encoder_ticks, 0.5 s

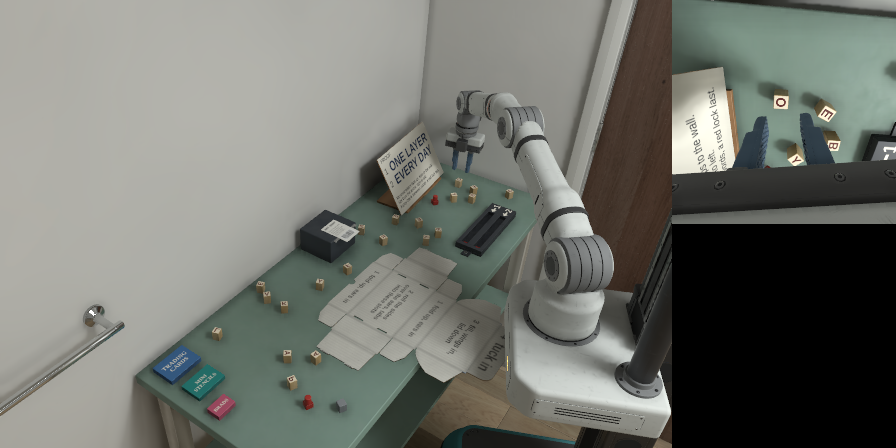R joints 71 68 44 0 69 34, 299 -699 79, 0 1 -100, -96 27 0, 31. Torso joints 516. Base. Camera 365 1089 1123, 15 -79 -59, -98 -19 1
2857,2816,2552,2050,2832,2437,31,516,0,0,2048

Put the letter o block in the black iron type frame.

2858,2853,2508,2050,2840,2576,31,516,0,0,2048
